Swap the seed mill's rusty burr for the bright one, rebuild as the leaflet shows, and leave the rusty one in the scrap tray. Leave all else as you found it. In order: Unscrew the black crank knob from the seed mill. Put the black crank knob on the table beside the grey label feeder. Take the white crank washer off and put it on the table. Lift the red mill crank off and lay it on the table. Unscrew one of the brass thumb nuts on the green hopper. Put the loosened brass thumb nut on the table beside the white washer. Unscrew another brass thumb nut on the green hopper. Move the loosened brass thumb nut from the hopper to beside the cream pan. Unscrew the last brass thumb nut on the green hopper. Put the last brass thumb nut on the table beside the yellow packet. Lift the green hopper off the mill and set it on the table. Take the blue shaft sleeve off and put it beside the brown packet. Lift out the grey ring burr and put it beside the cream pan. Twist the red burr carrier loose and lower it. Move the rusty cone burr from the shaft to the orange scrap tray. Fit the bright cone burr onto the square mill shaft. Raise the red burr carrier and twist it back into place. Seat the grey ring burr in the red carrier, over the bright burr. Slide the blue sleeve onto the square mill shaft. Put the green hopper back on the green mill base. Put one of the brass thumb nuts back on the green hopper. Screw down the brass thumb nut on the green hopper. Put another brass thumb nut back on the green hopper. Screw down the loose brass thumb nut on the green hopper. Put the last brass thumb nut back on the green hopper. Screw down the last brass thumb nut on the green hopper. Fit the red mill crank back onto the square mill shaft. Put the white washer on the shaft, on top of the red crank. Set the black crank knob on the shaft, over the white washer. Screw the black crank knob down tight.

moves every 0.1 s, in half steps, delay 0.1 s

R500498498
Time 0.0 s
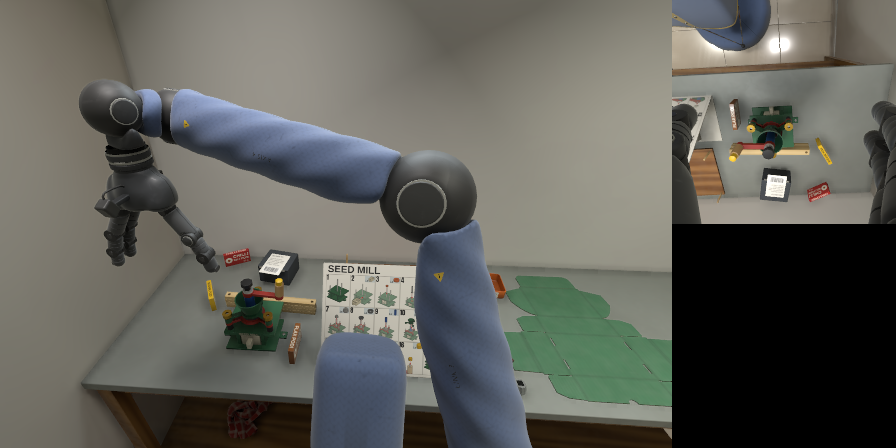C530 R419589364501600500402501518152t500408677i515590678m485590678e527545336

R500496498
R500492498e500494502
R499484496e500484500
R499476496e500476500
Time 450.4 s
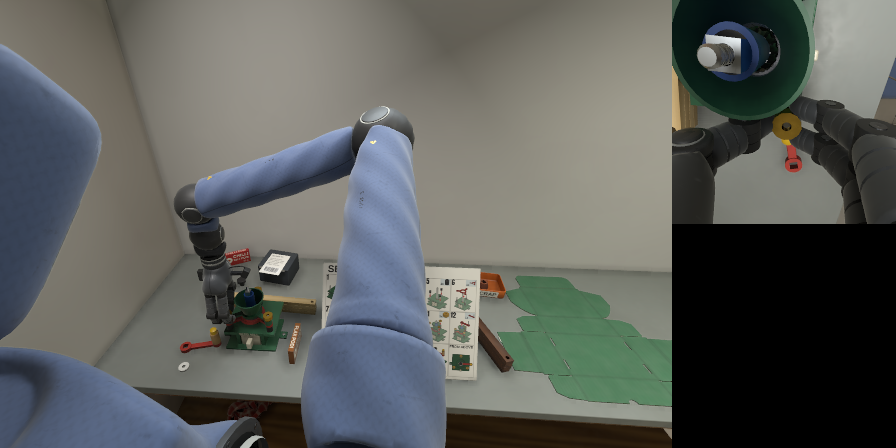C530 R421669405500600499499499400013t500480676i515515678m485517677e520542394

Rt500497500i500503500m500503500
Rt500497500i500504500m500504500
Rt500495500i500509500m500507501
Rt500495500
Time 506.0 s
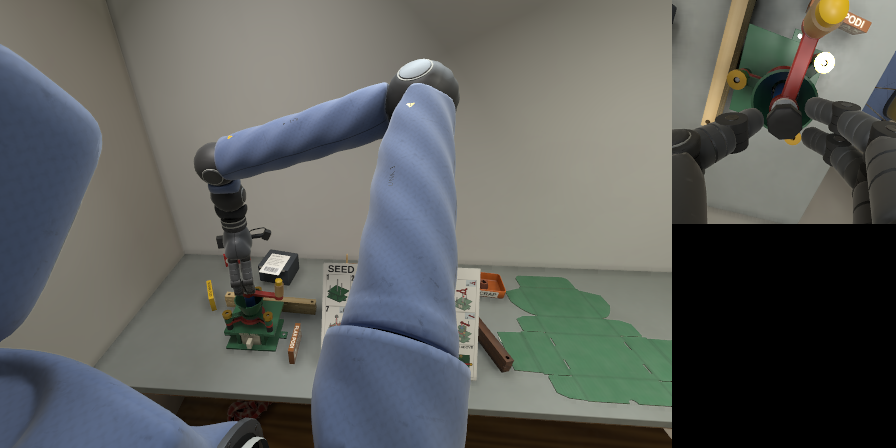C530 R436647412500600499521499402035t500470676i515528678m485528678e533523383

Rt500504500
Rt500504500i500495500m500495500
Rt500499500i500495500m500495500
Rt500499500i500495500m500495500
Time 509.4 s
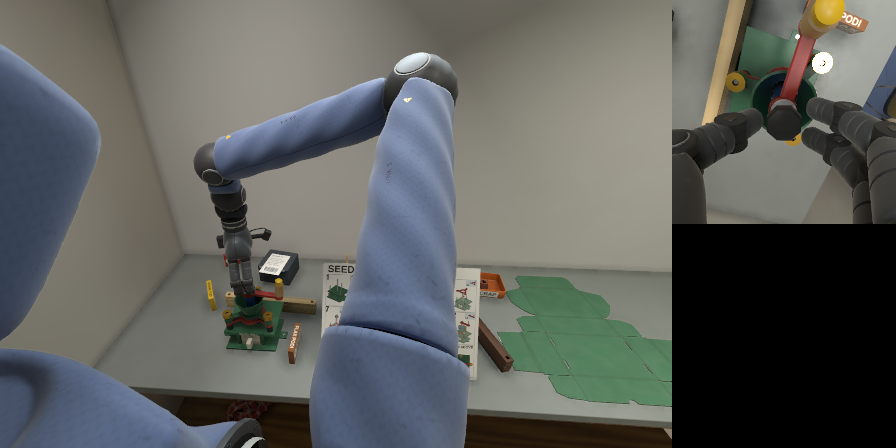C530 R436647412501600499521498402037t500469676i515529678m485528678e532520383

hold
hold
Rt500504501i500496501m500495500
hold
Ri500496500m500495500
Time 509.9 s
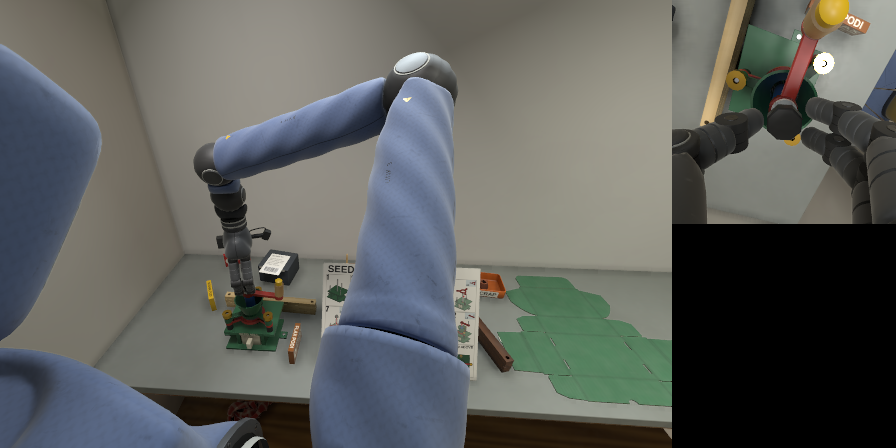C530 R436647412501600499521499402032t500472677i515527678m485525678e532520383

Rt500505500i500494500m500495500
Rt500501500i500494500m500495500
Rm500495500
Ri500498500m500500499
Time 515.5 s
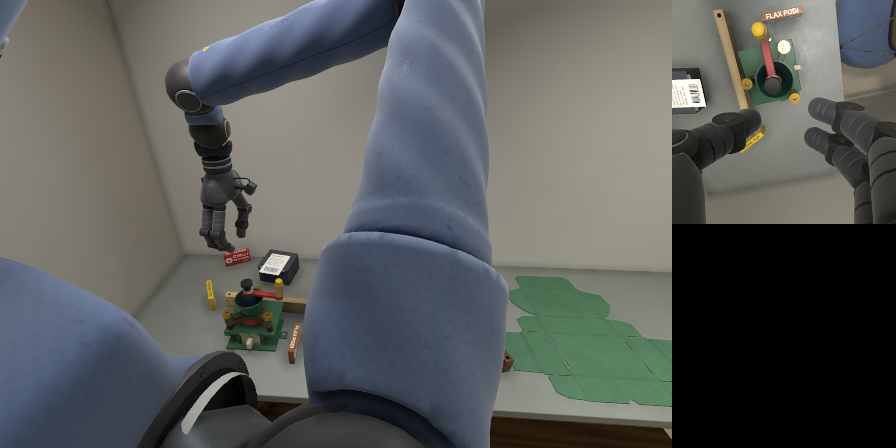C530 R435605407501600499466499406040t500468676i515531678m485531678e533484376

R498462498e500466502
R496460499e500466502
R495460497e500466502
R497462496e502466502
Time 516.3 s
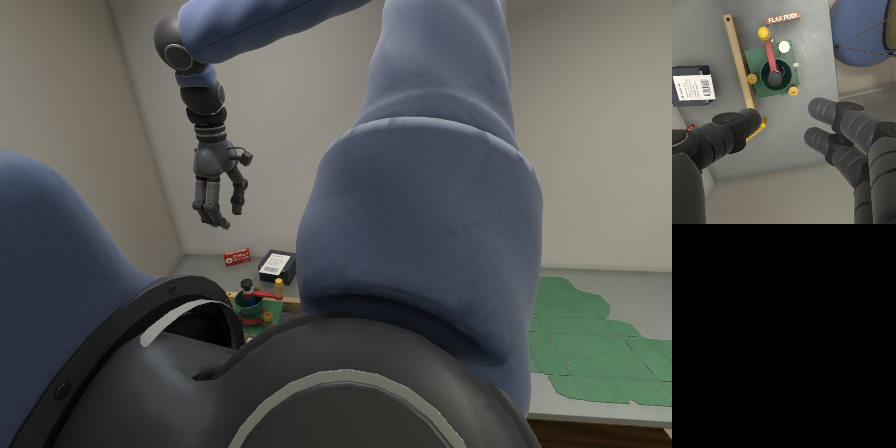C530 R435589407501600499466499406040t500468676i515531678m485531678e533467376

R495458497e500464502
R496460499e500466502
R498460498e502468502
R498462498e502468502
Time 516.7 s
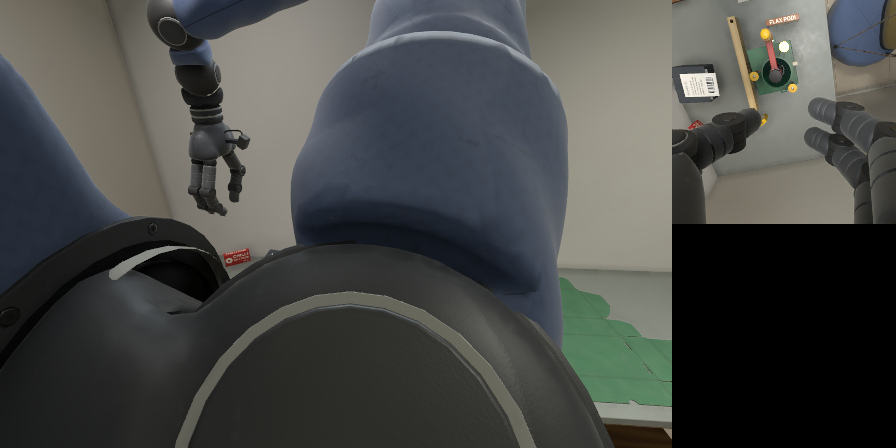C530 R435580407501600499466499406040t500468676i515531678m485531678e533458376

R498464498e503468504
R497468496e501468506
R497476496e501476506
R496488499e501490504
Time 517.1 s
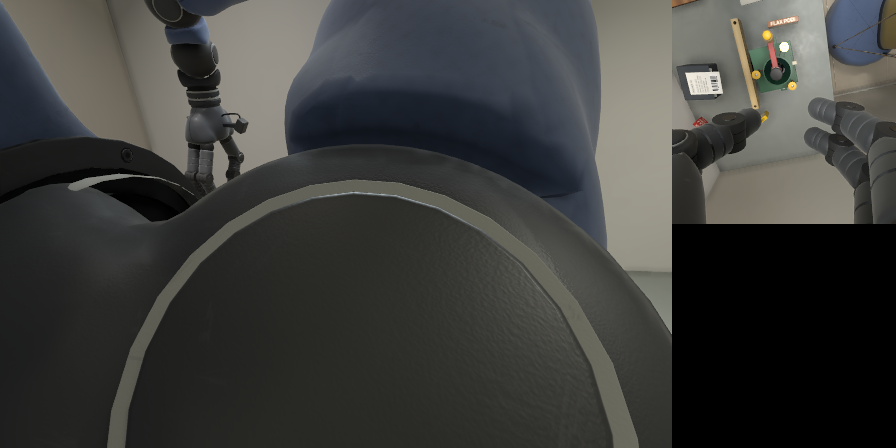C530 R435573407501600499466499406040t500468676i515531678m485531678e533451376

R496494499
hold
hold
hold
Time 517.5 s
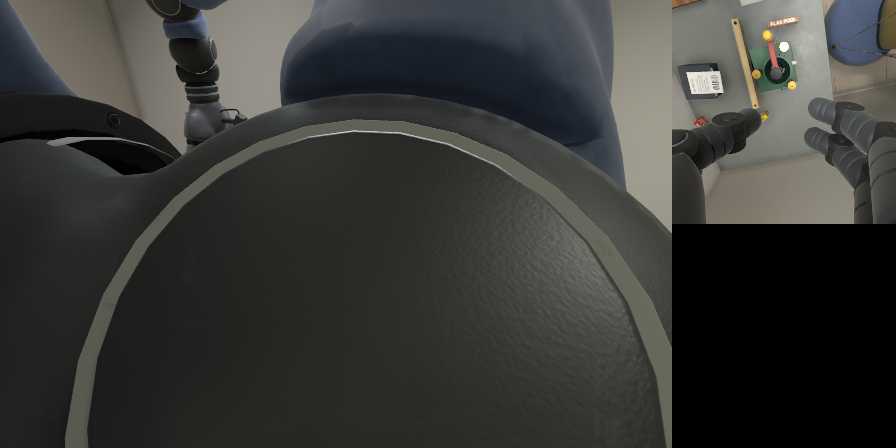C530 R435572407501600499466499406040t500468676i515531678m485531678e533450376

hold
hold
hold
hold
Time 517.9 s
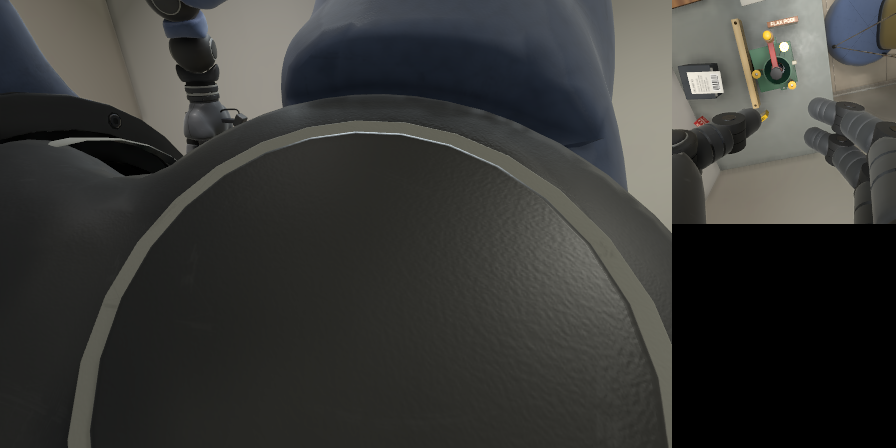C530 R435572407501600499466499406040t500468676i515531678m485531678e533450376

hold
hold
hold
hold
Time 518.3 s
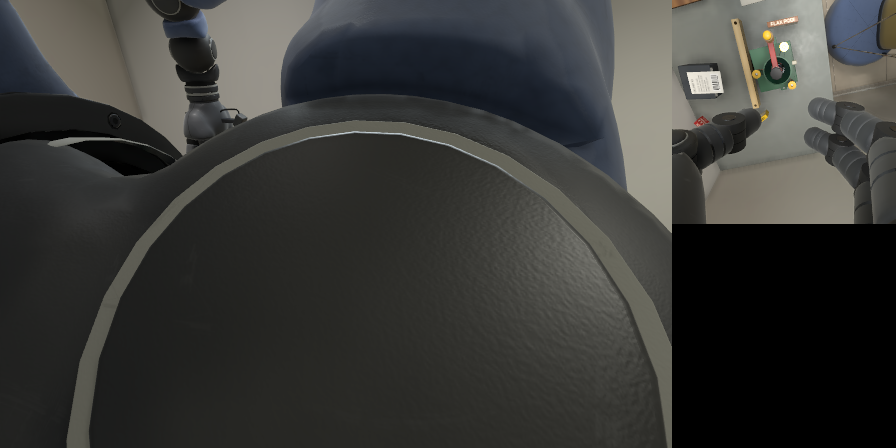C530 R435572407501600499466499406040t500468676i515531678m485531678e533450376

done
